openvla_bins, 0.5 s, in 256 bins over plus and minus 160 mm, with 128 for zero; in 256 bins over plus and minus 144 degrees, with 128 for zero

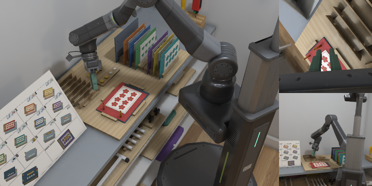R -197 -28 1558, 14 97 22, -29 -17 94, 17. Base. Camera 1961, -1 -72 -69

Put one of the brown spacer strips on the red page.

113 131 133 142 107 121 40 128 128 128
